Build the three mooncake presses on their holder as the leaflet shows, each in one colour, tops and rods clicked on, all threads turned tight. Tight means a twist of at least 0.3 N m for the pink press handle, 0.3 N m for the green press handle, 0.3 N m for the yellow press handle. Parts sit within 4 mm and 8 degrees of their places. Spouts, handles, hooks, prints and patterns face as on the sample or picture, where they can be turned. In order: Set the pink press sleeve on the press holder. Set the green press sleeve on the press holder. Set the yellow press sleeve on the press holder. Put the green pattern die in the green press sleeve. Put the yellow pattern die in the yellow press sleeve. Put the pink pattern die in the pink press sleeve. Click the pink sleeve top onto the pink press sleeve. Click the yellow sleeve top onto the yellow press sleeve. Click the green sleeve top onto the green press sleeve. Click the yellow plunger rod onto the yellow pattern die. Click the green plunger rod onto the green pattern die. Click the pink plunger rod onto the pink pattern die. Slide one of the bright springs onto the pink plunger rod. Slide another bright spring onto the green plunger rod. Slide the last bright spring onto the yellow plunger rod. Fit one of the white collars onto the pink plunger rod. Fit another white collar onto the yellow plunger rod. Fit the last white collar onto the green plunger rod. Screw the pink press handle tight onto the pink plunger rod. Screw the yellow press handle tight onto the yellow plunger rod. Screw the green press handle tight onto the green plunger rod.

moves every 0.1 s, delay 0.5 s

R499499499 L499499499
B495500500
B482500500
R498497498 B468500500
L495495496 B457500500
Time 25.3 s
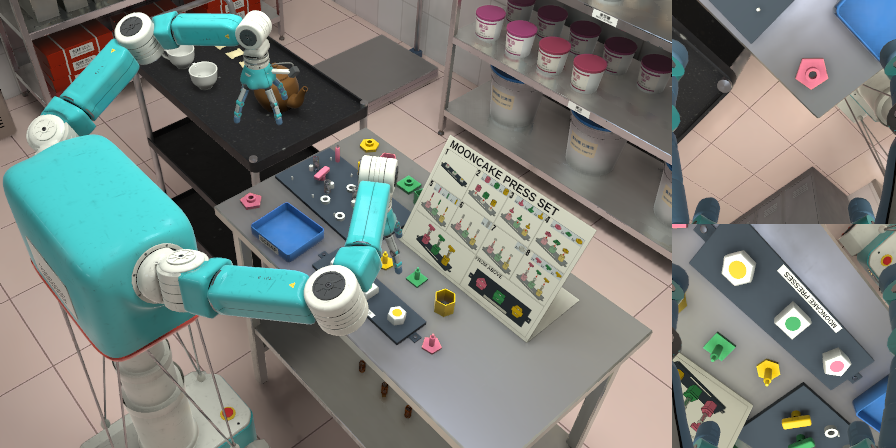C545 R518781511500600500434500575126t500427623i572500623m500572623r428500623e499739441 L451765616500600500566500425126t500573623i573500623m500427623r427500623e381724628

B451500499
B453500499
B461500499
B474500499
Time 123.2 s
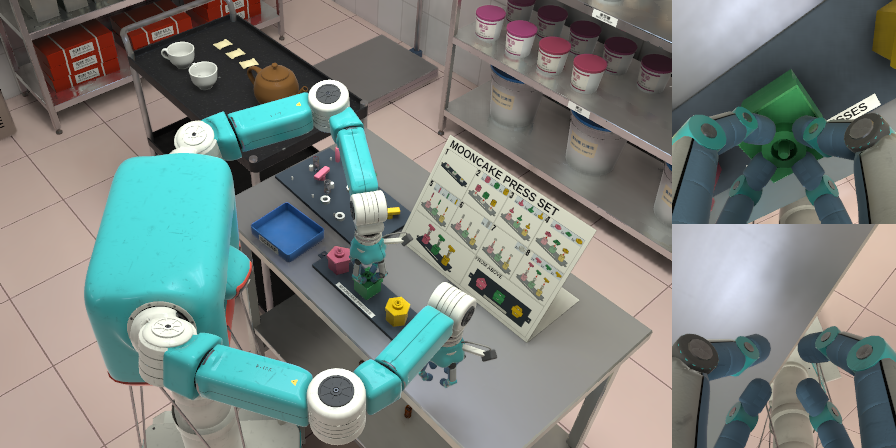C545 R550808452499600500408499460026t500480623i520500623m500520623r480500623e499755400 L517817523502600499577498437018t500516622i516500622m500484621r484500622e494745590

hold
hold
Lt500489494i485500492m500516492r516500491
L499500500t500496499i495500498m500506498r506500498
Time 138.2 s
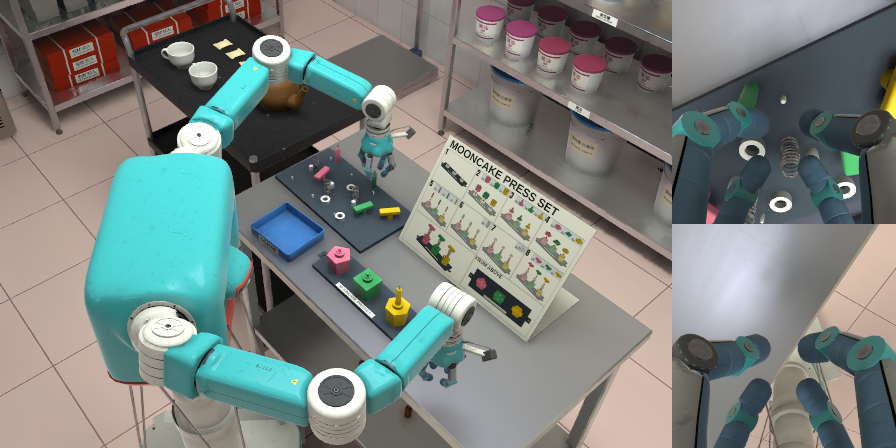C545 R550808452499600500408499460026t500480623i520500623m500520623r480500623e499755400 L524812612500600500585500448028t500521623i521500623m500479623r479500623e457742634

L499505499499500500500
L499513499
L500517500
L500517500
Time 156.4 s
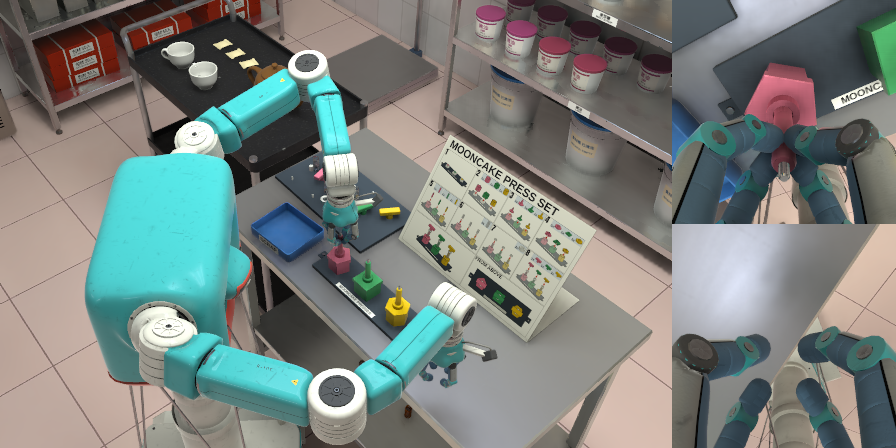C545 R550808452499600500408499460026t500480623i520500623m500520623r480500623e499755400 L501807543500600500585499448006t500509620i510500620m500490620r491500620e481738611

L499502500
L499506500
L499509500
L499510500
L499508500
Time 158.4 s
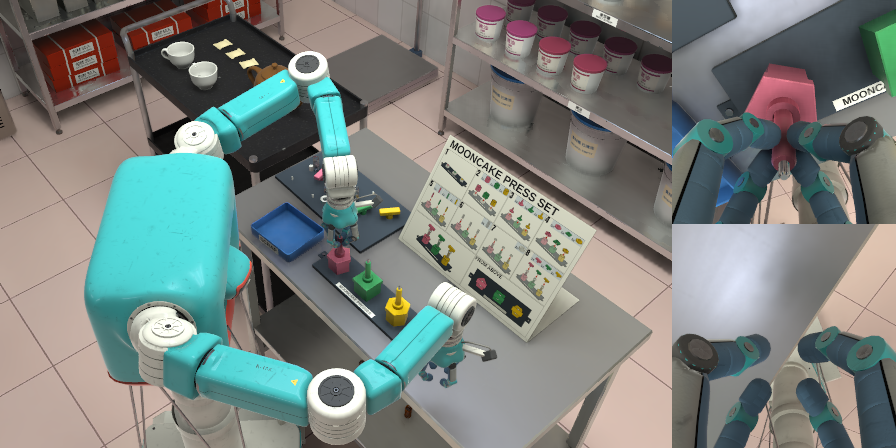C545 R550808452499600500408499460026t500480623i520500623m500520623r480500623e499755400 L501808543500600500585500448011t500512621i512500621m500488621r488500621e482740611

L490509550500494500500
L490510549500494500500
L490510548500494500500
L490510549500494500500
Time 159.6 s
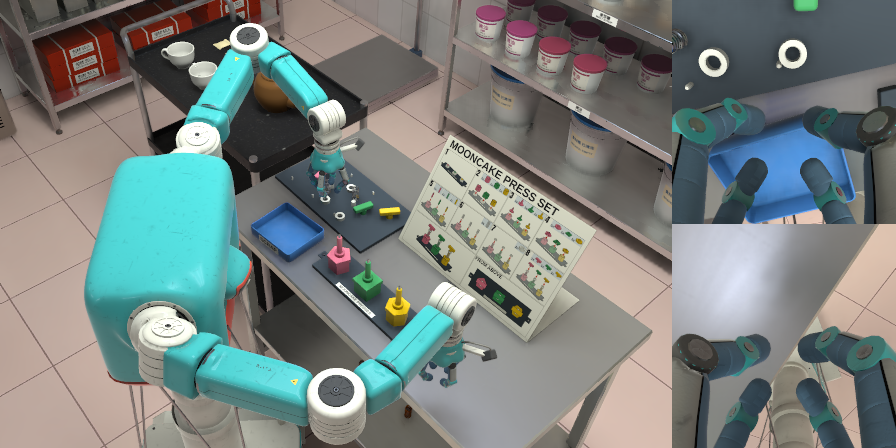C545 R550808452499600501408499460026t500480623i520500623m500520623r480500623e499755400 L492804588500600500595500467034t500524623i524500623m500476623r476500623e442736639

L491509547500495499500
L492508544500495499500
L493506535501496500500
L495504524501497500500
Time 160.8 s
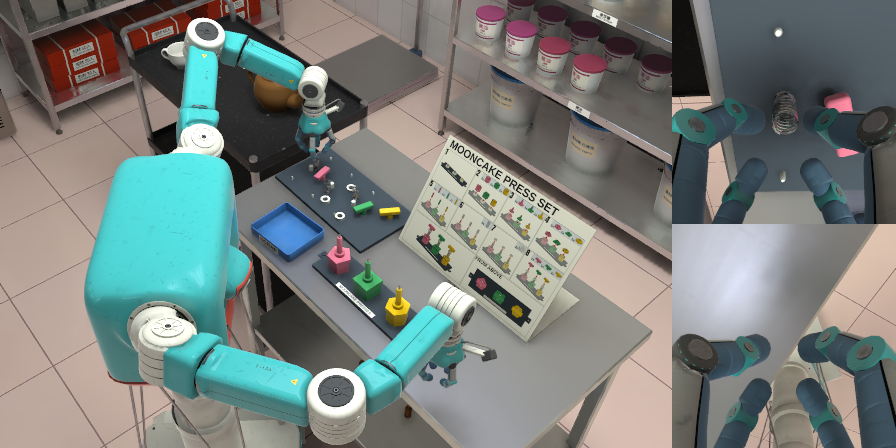C545 R550808452499600500408499460026t500480623i520500623m500520623r480500623e499755400 L483815637500600500599500487034t500524623i524500623m500476623r476500623e415734641

L500520499
L499515499
L499508500
hold
hold
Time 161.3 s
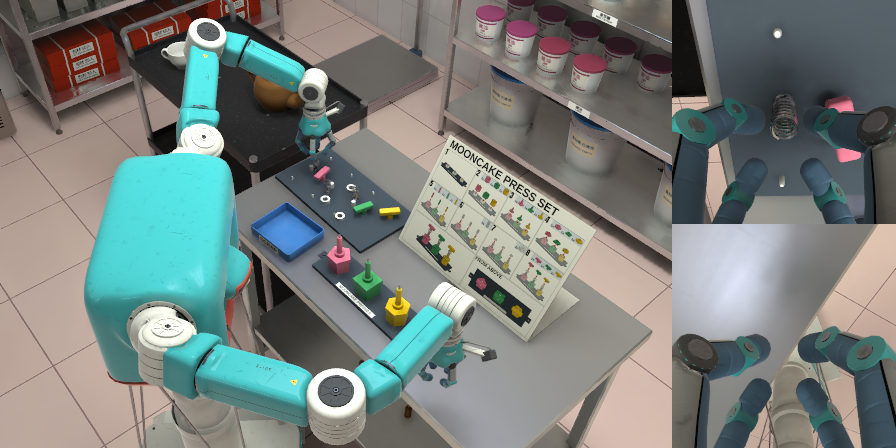C545 R550808452499600501408500460026t500480623i520500623m500520623r480500623e499755400 L483818637500600500599500487034t500524623i524500623m500476623r476500623e416735641

hold
Lt500496500i495500500m500505500r507500500
Lr509500500
Lt500495500i495500500r504500500
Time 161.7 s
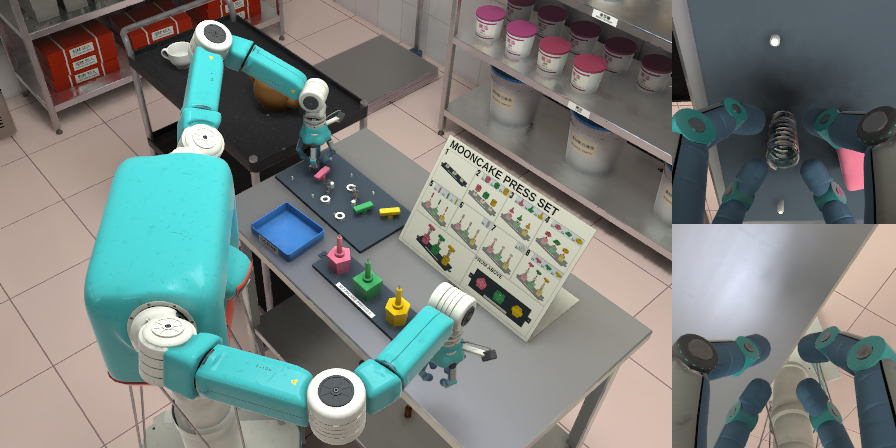C545 R550808452499600500408500460026t500480623i520500623m500520623r480500623e499755400 L483824637500600500599500487034t500524623i524500623m500476623r476500623e419736642

Lt500495500i495500500m500505500r505500500
Lt500496500i495500500m500505500
Lt500499500i498500500m500501500r501500500
Lt500493497i489500495m500511495r511500495
Lt500498500i498500500m500502500r501500500
Lt500494498i490500496m500509496r509500496
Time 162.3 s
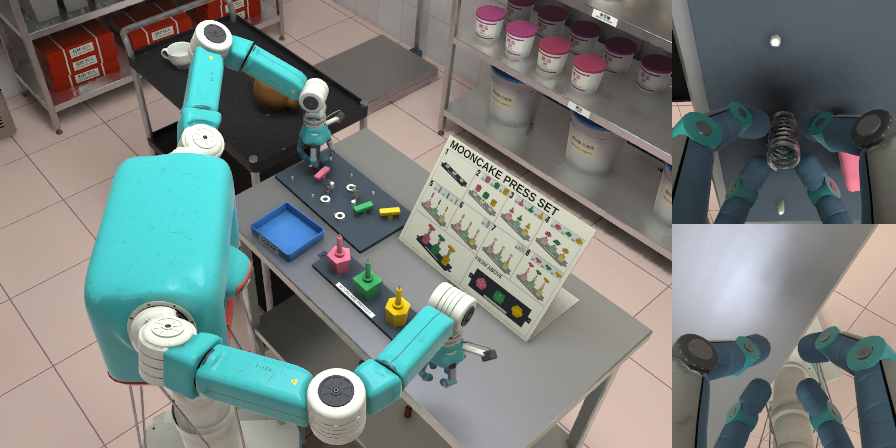C545 R550808452499600500408499460026t500480623i520500623m500520623r480500623e499755400 L483824637500600500599500487026t500520623i520500623m500480623r482500623e419736642

Lt500490494i483500490m500516491r517500490
L499493500t500487492i479500487m500520487r521500487
L499482500t500490494i483500490m500516491r517500490
L501475490t500491495i484500491m500515492r516500491
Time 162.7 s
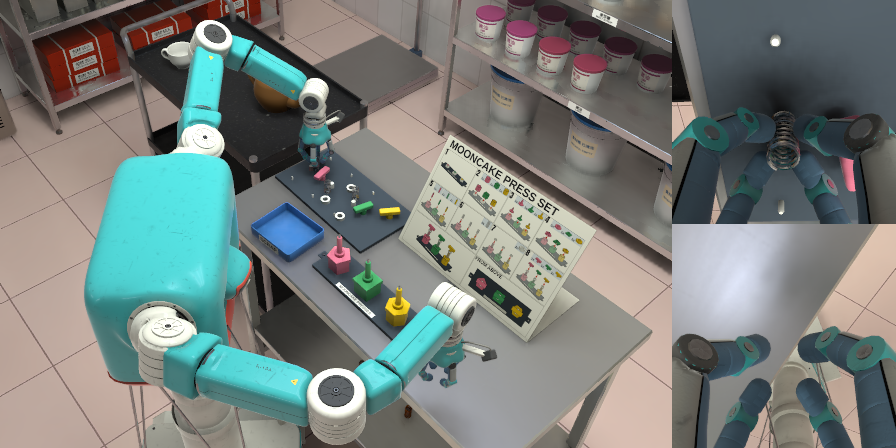C545 R550808452499600500408499460026t500480623i520500623m500520623r480500623e499755400 L483824637500600500599500487018t500516623i515500623m500484622r485500622e419736642

L504474473
L506478460
L507483452
L508485449
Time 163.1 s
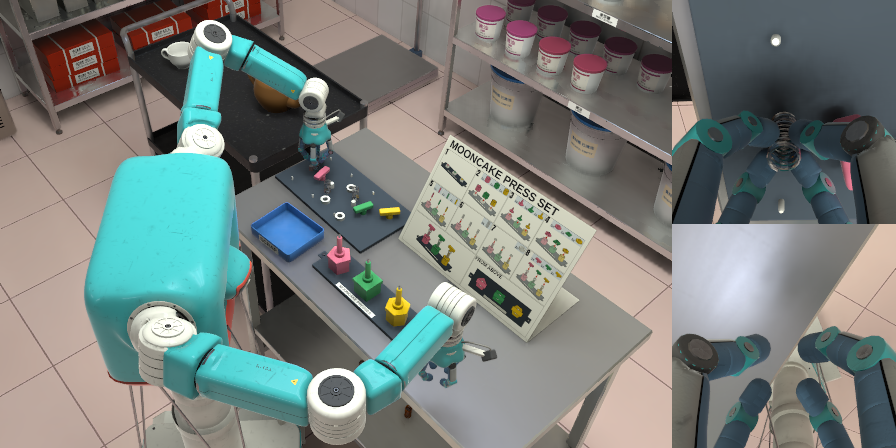C545 R550808452499600500408499460026t500480623i520500623m500520623r480500623e499755400 L483823637500600500599500487012t500513621i513500622m500487621r487500622e418736642

L508486449
L508486448
L508486448
L507486449e540502492
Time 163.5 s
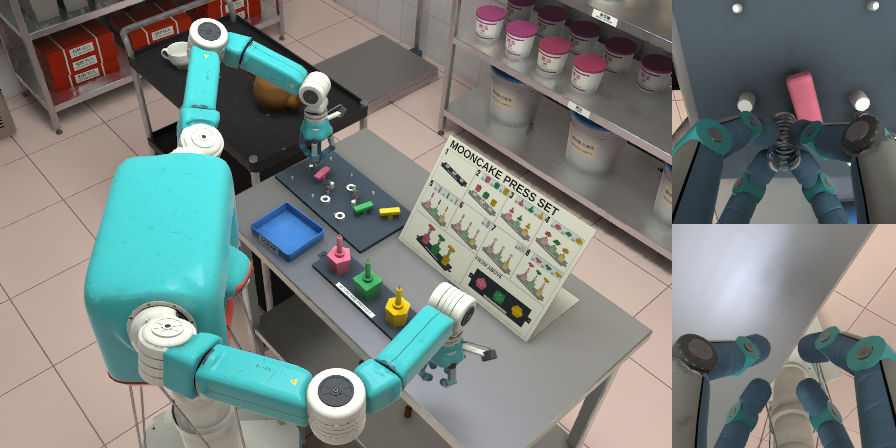C545 R550808452499600500408499460026t500480623i520500623m500520623r480500623e499755400 L485813626500600500599500487012t500513621i513500622m500487621r487500622e418735642

L507486449
L508485448500500500500
L508486448
L508486449
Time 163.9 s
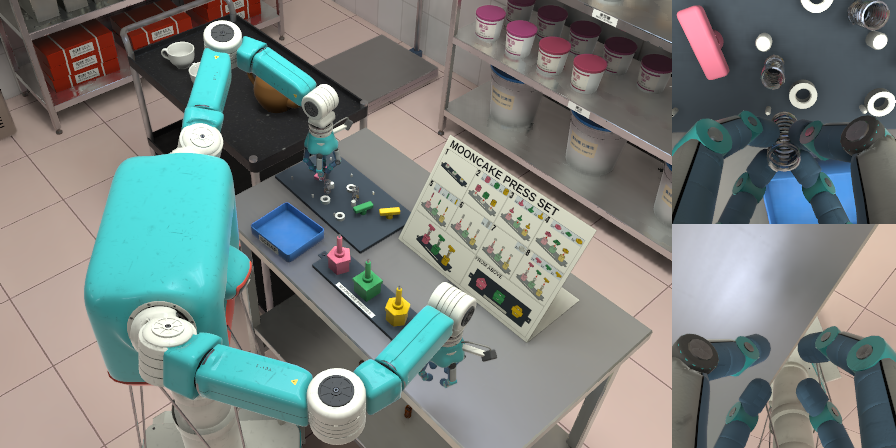C545 R550808452499600500408499460026t500480623i520500623m500520623r480500623e499755400 L489807604501600500599499488012t500513621i513500622m500487621r487500622e429737642

L508485449500500500500e546496470
L508486449e544493465
L508486450
L506488457
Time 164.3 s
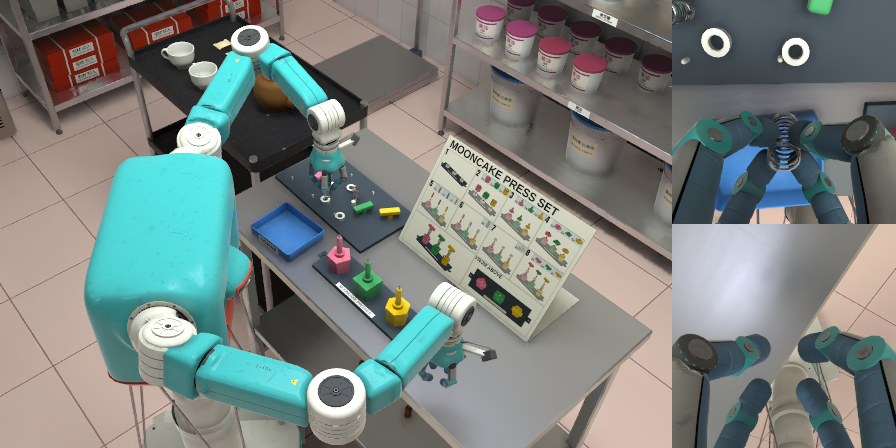C545 R550808452499600500408500460026t500480623i520500623m500520623r480500623e499755400 L493801581501600500599499487012t500513621i513500622m500487621r487500622e448738637

L504491468
L503494481
L501496492
hold
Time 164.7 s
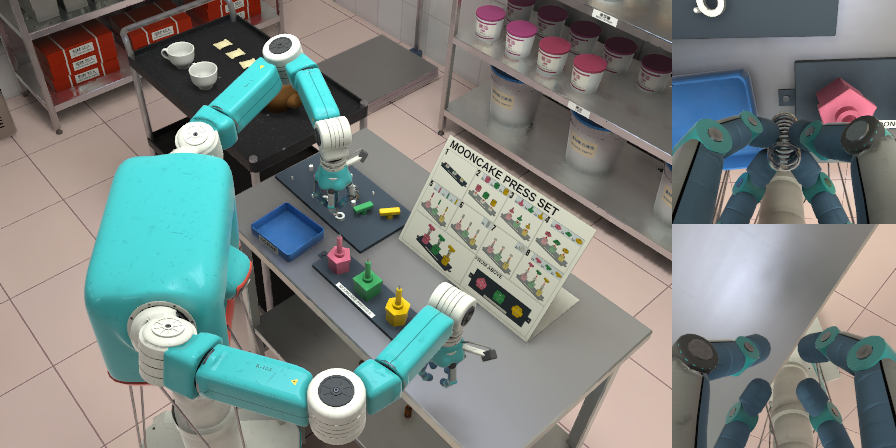C545 R550808452499600500408500460026t500480623i520500623m500520623r480500623e499755400 L497796558500600500599500487012t500513621i513500622m500487621r487500622e469736624

hold
hold
L499508501
L500515501
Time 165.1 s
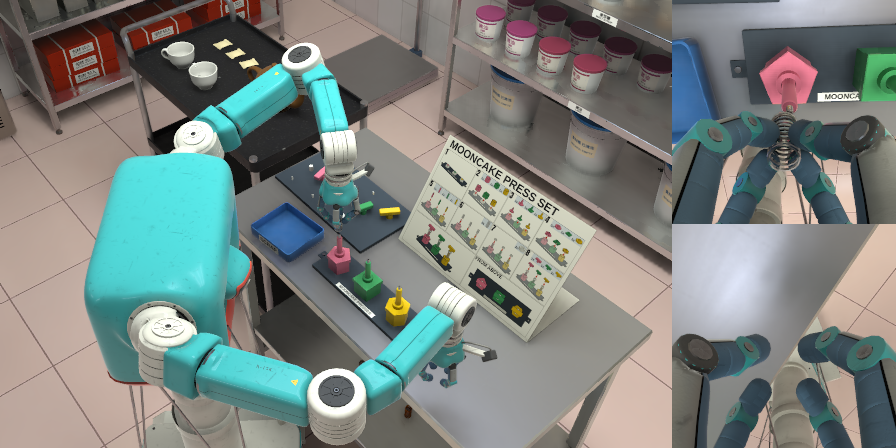C545 R550808452499600500408499460026t500480623i520500623m500520623r480500623e499755400 L500792543500600500599500488012t500513621i513500622m500487621r487500622e480735613

L500515501
L499511500
L499511500
L499514500
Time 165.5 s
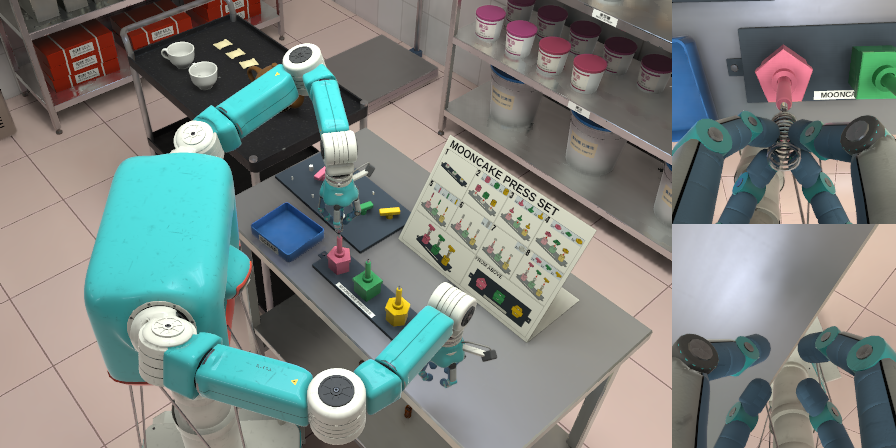C545 R550808452499600500408499460026t500480623i520500623m500520623r480500623e499755400 L500792543501600500599499488012t500513621i513500622m500487621r487500622e480735612

L499520500
L499523500
L499519500
L499512500
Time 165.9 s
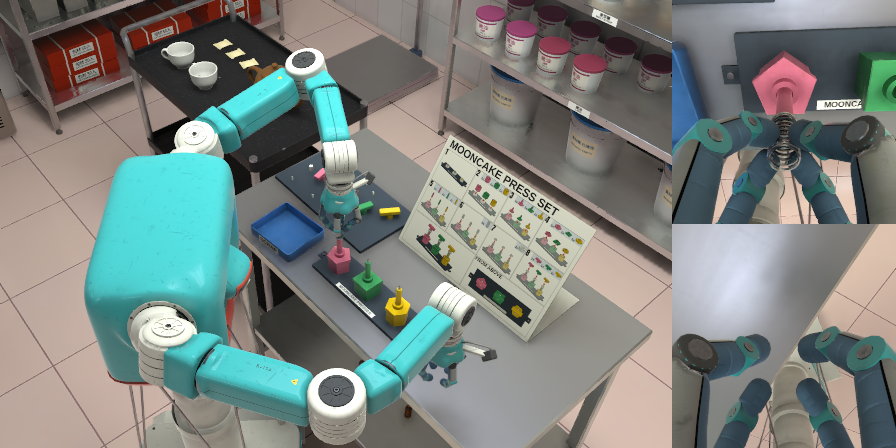C545 R550808452499600500408499460026t500480623i520500623m500520623r480500623e499755400 L500799543500600500599500487012t500513621i513500622m500487621r487500622e481738613

L499506500
hold
hold
Lt500494497i487500493m500512494r512500494
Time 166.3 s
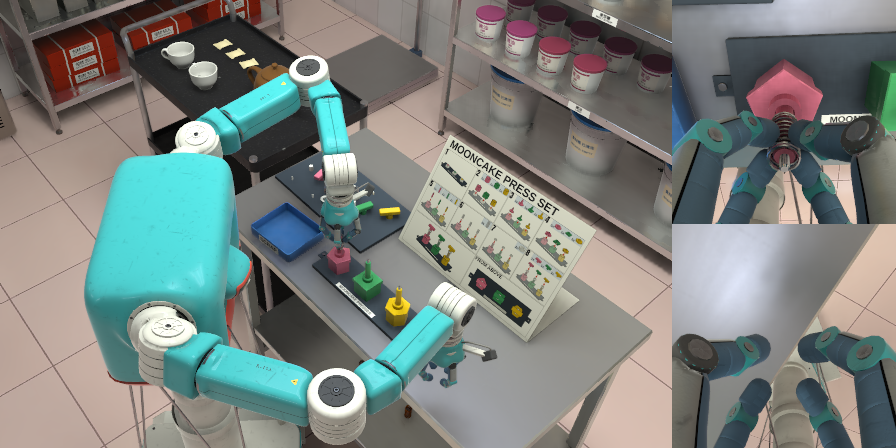C545 R550808452499600500408499460026t500480623i520500623m500520623r480500623e499755400 L500808543500600500599500488012t500513621i513500622m500487621r487500622e482743612

L499498500t500498499i496500498m500504498r504500498
Lt500501500i501500500m500499500r499500500
L500496500t500502500i502500500m500498500r498500500
L499487500t500503500i503500500m500497500r497500500
L499477500t500504500i504500500m500496500r496500500e497486499
L498467502500499500500t500507501i508500501m500492501r492500501e494479500
L498463507500497500500t500506501
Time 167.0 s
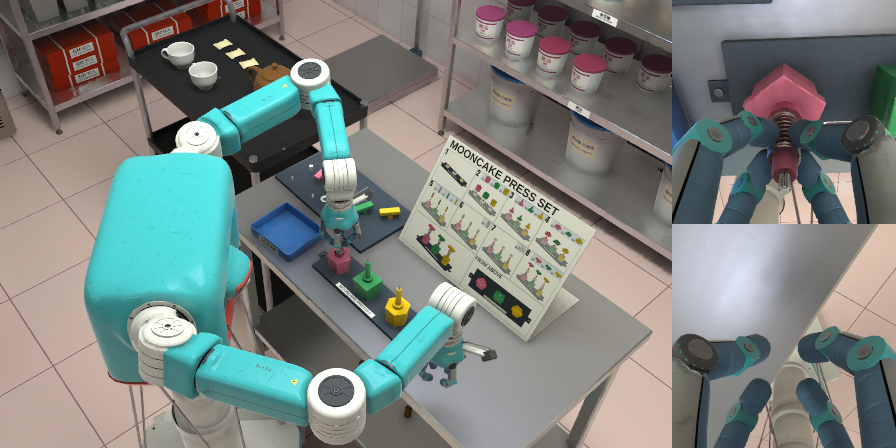C545 R550808452499600500408499460026t500480623i520500623m500520623r480500623e499755400 L500811543500600500599500487013t500514622i513500622m500487622r487500622e482745612

L496479524500495500500t500505501m500494501r494500501
L494501541500493500500i503500500
L493512548500493500500
L493514548500494500500t500501500r499500500
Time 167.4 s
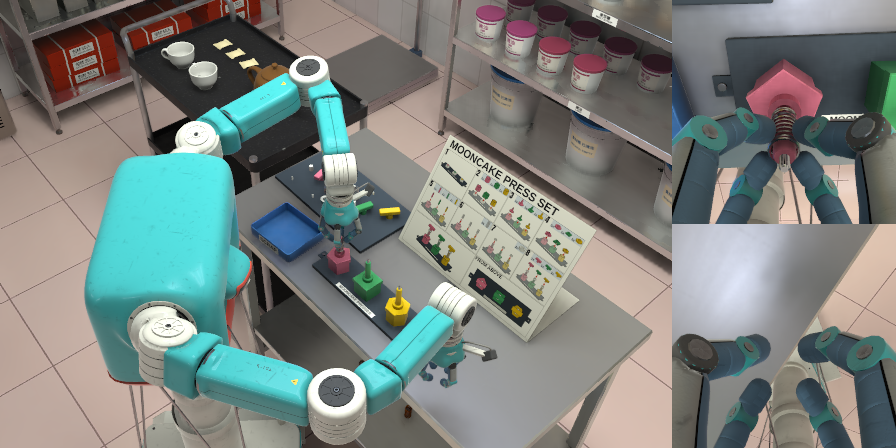C545 R550808452499600500408499460026t500480623i520500623m500520623r480500623e499755400 L500806543501600500599499487019t500517622i516500622m500484622r484500622e482742612

L493514547500494500500i501500500
L493513548500493500500
L494513548500493500500
L494513548500494500500
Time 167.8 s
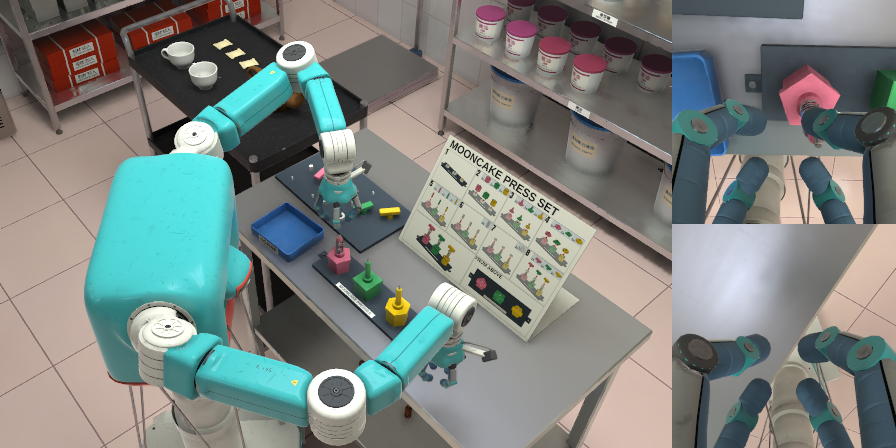C545 R550808452499600501408499460026t500480623i520500623m500520623r480500623e499755400 L499798553501600500600499495033t500523623i523500623m500477623r477500623e473737621

L494513547500494500500
L494513547501493500500
L494513546501493500500
L494512543500494500500
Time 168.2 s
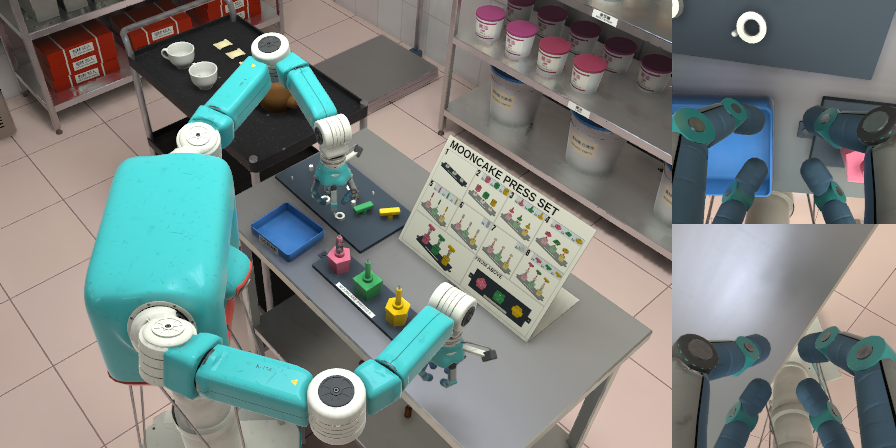C545 R550808452499600501408499460026t500480623i520500623m500520623r480500623e499755400 L496804574501600500600499505034t500524623i524500623m500476623r476500623e456740634

L495509534500496500500
L496505524500497499500
L498502512
L499500504
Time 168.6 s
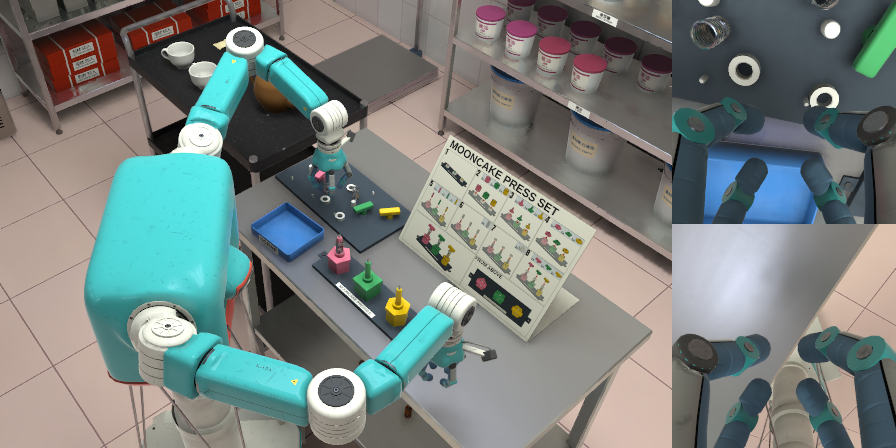C545 R550808452499600501408499460026t500480623i520500623m500520623r480500623e499755400 L494810593500600500599500513034t500524623i524500623m500476623r476500623e439740641

hold
hold
L500508499
L501517498500500501500
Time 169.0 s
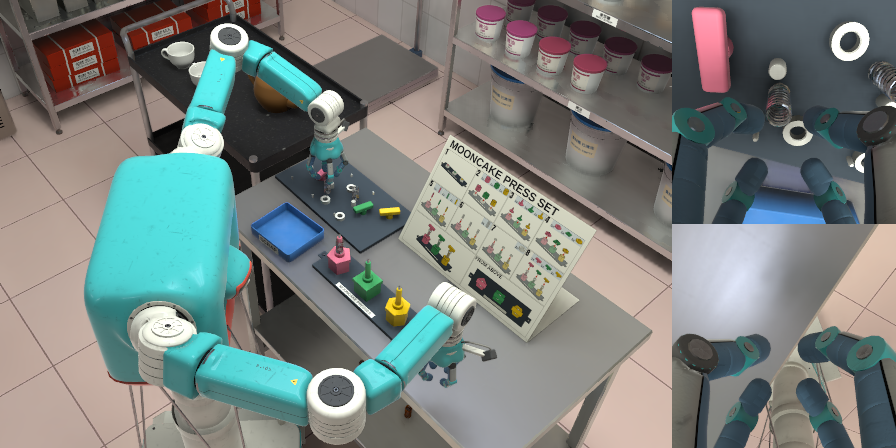C545 R550808452499600500408499460026t500480623i520500623m500520623r480500623e499755400 L491815611500600500598500522034t500524623i524500623m500476623r476500623e429739642

L501519499
L500515499
L499507500
L499501500
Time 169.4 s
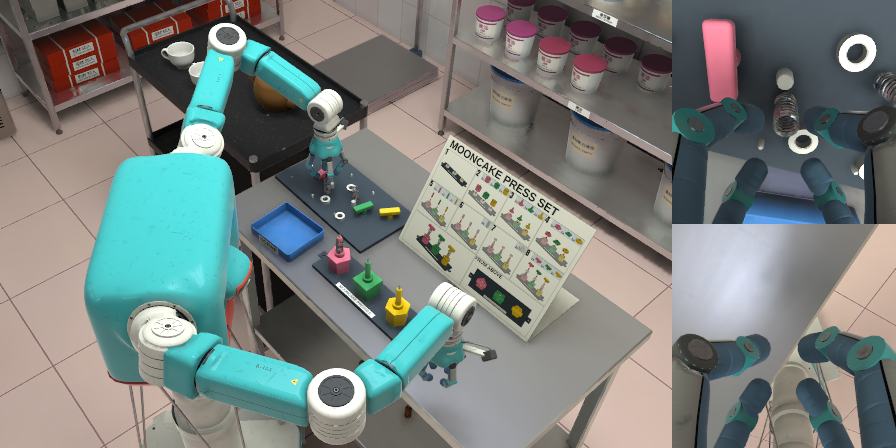C545 R550808452499600500408499460026t500480623i520500623m500520623r480500623e499755400 L491816612501600500598499522034t500524623i524500623m500476623r476500623e429738642

hold
hold
Lt500492500i492500500m500505500r505500500
Lt500490500i490500500
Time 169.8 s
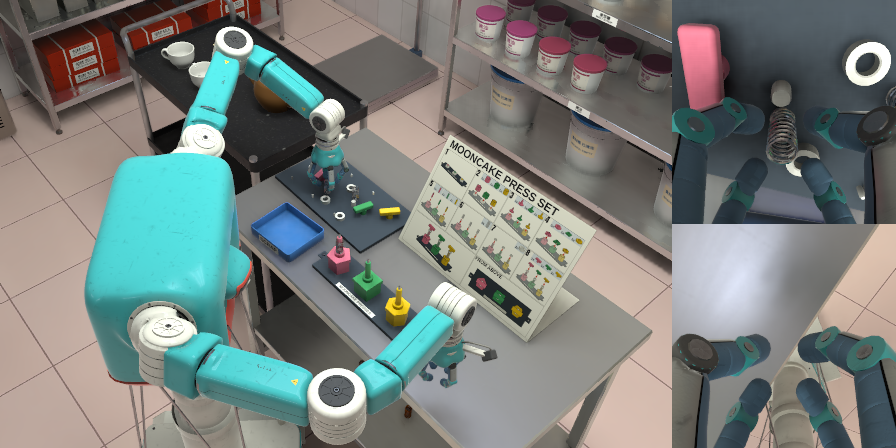C545 R550808452499600500408499460026t500480623i520500623m500520623r480500623e499755400 L492823612500600500598500522034t500524623i524500623m500476623r476500623e432741642

Lt500495500i495500500r505500500
Lt500496500i495500500m500505500r505500500
Lm500505500r505500500
Lt500497499i495500498m500504498r504500498
Lt500491496i486500493m500513494r513500494
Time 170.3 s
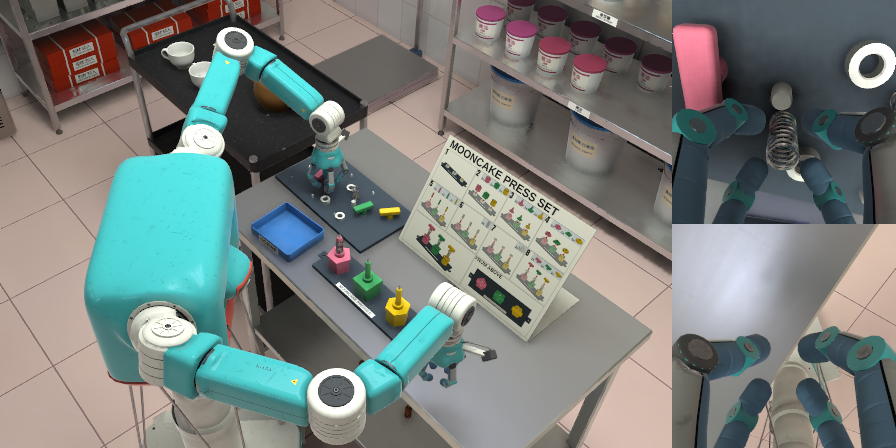C545 R550808452499600500408499460026t500480623i520500623m500520623r480500623e499755400 L492824612500600500598500522030t500521623i522500623m500478623r478500623e432742642

Lt500497499i496500498m500504498r504500498
L499493500t500495498i492500497m500508497r508500497
L499483500t500491496i487500494m500513494r513500494
L501476491t500491495i486500493r514500493
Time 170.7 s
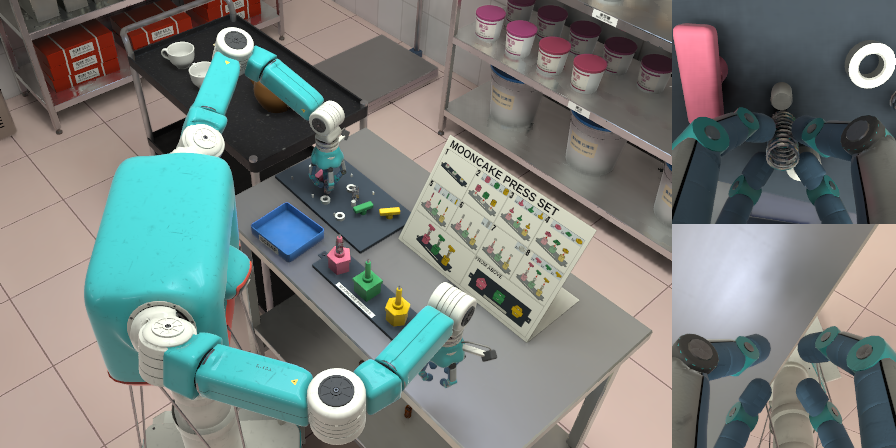C545 R550808452499600500408499460026t500480623i520500623m500520623r480500623e499755400 L492824612500600500598500522018t500515623i516500623m500483623r483500623e432741642

L505475476t500492496i488500494m500511495r512500495e510494497
L509478462t500494497i490500495m500509496r510500496
L512482454t500495497i492500496m500508496r508500496
L512485452t500496498i493500497m500507497r507500497
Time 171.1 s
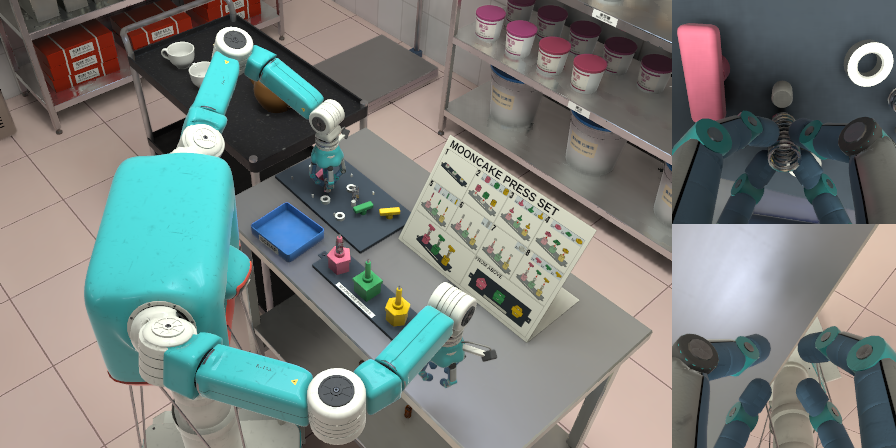C545 R550808452499600500408499460026t500480623i520500623m500520623r480500623e499755400 L492822612500600500598500522014t500513622i513500622m500486622r486500622e432741642

L512486451t500497498i494500497m500506497r506500497
L513486450500500500500
L513486451i495500498m500505498e544499476
L512486452i494500497
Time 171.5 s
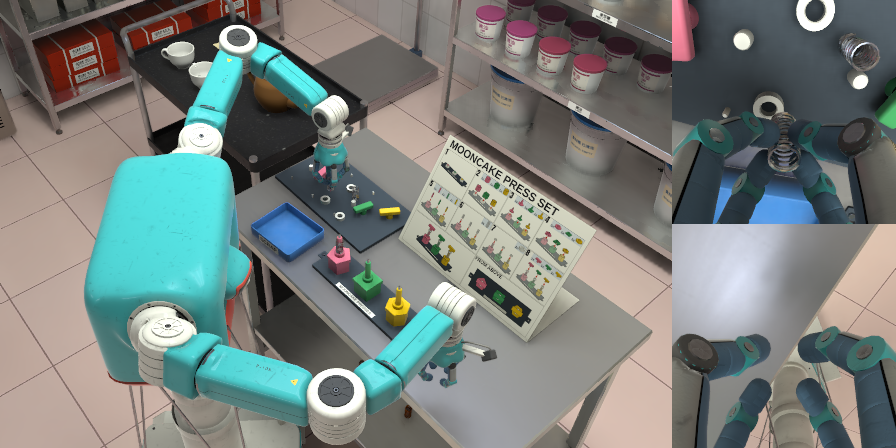C545 R550808452499600500408499460026t500480623i520500623m500520623r480500623e499755400 L495812600500600500598500522013t500513622i513500622m500486622r486500622e436739641

L512485451t500495498i492500496m500507497r508500496
L512485451m500508496
L513486451
L513486451
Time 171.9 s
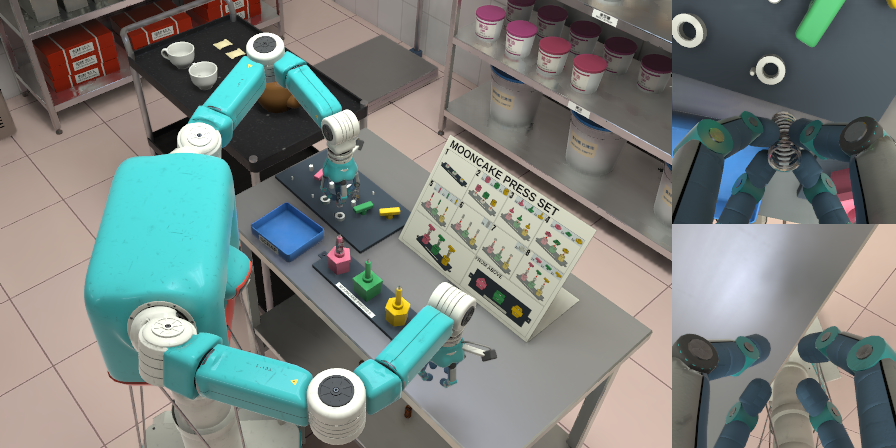C545 R550808452499600500408500460026t500480623i520500623m500520623r480500623e499755400 L501807578500600500598500522014t500513622i513500622m500486622r486500622e454741635

L512486451m500507497
L512486451t500496498i493500497r507500497
L512486452m500506497e522492457
L510488459i494500497r506500497
